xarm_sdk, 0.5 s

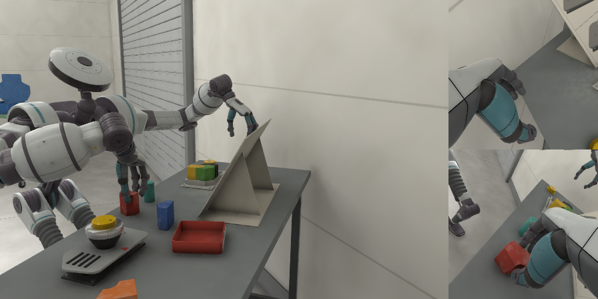R 611 -169 70, -1 1 -100, -35 94 1, 46, tips 22 25 153, 30 91 155, 6 91 155. L 580 522 152, 0 1 -100, -100 -10 0, 67, tips 21 -14 153, 30 -102 155, 6 -101 154. Base. Camera 1497 -943 474, -55 80 -22, 82 57 0
right.set_servo_cartesian([610.5, -168.5, 69.5, 179.4, -0.2, -159.6])
right.set_gripper_position(327)
right.move_thumb(21.6, 24.5, 153.3)
right.move_index(29.9, 90.7, 154.8)
right.move_middle(5.7, 90.8, 154.9)
left.set_servo_cartesian([580.4, 522.4, 152.2, -179.8, 0.3, -84.5])
left.set_gripper_position(476)
left.move_thumb(21.3, -14.4, 153.1)
left.move_index(29.7, -101.5, 154.8)
left.move_middle(6.0, -101.3, 154.2)
base.move(0.0, 0.0, 0.0)

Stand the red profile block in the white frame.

right.set_servo_cartesian([610.6, -168.7, 65.6, 179.4, -0.2, -159.6])
right.set_gripper_position(110)
right.move_thumb(22.0, 33.0, 152.2)
right.move_index(30.0, 79.2, 153.8)
right.move_middle(5.7, 80.0, 154.5)
left.set_servo_cartesian([580.4, 522.6, 152.1, -179.9, 0.3, -84.6])
left.set_gripper_position(480)
left.move_thumb(21.3, -13.9, 153.1)
left.move_index(29.7, -102.2, 154.8)
left.move_middle(6.0, -100.7, 154.1)
base.move(0.0, -0.1, 0.0)
